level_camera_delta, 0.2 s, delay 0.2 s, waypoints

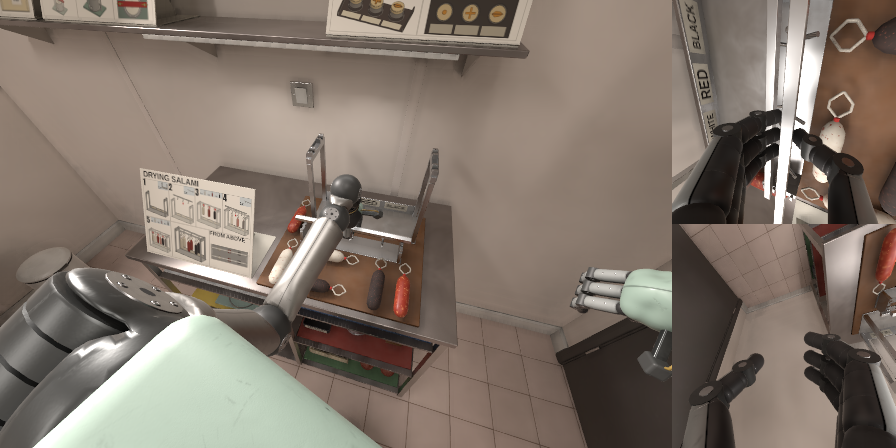R 450 391 190, 27 87 41, -84 1 55, 45, tips 0 -32 145, 23 31 146, 0 31 147, -23 31 146. L 49 609 571, 11 93 34, -26 36 -90, 10, tips 0 18 145, 23 -10 146, 0 -10 146, -23 -10 147. Base. Camera 1588, 0 72 69, 100 0 0

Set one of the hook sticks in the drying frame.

R500500500499500500499t500500500i500500500m500500500r500500500 L510410510520499494490t500490496i500505498m500504498r500505498 B500500500
